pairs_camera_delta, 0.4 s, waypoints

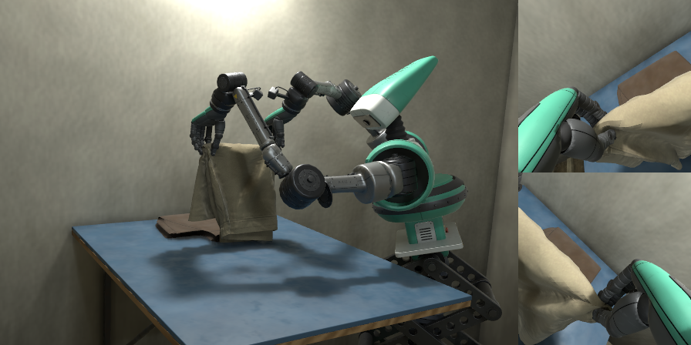R 40 -70 1704, -4 99 15, -65 -14 75, 1, tips 16 33 124, 22 50 125, 4 50 126, -13 47 122, -27 49 109. L -136 -59 1596, -7 99 13, 62 15 -77, 1, tips 19 -42 122, 20 -60 126, 4 -56 125, -12 -51 122, -28 -52 110. Base. Camera 1270, 5 -99 -15

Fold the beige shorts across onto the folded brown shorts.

R: position x=-7 y=+15 z=+13 grip=-1 thumb thumb_x=+4 thumb_y=+36 thumb_z=-17 index index_x=-4 index_y=-22 index_z=-11 middle middle_x=+1 middle_y=-12 middle_z=-7 ring ring_x=+0 ring_y=+1 ring_z=+0 little little_x=+0 little_y=+1 little_z=+0 | L: position x=-7 y=+16 z=+10 rotation rx=+0.1 ry=+0.0 rz=+0.0 grip=-1 thumb thumb_x=+1 thumb_y=-28 thumb_z=-15 index index_x=+0 index_y=+23 index_z=-10 middle middle_x=+1 middle_y=+10 middle_z=-5 ring ring_x=+0 ring_y=+1 ring_z=-1 little little_x=+0 little_y=+0 little_z=+0 | base forward=+0 left=+0 turn_left=+0.0
